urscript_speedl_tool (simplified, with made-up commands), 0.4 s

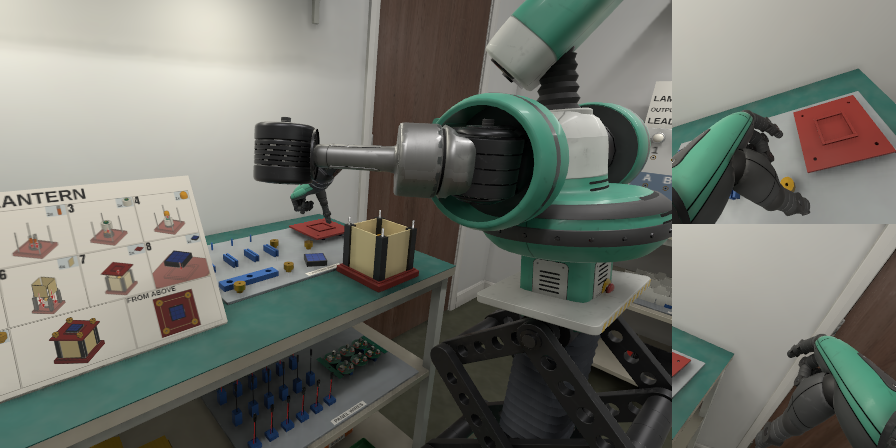R 224 200 1292, -41 90 17, -55 -39 74, 72, tips 15 -12 123, 15 105 123, 6 44 74, -10 40 66, -21 39 59. L -49 308 1053, 17 94 28, 77 5 -64, 59, tips 15 3 125, 15 -97 125, 7 -44 74, -10 -40 66, -21 -39 59. Base. Camera 416, 1 30 95, 100 -4 0

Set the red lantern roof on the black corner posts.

right: speedl(in_tool([0.111, -0.002, 0.195, 0.36, 0.26, 0.09]), a=5)
right: rq_move(63)
right: set_thumb([0.000, 0.000, 0.000])
right: set_index([0.000, 0.000, 0.000])
right: set_middle([0.000, 0.000, 0.000])
right: set_ring([0.000, 0.000, 0.000])
right: set_little([0.000, 0.000, 0.000])
left: speedl(in_tool([-0.004, -0.171, 0.119, -0.29, 0.40, 0.29]), a=5)
left: rq_move(64)
left: set_thumb([0.000, 0.009, -0.002])
left: set_index([0.000, -0.007, -0.002])
left: set_middle([0.000, 0.000, 0.000])
left: set_ring([0.000, 0.000, 0.000])
left: set_little([0.000, 0.000, 0.000])
set_base([0.000, 0.000, 0.000])
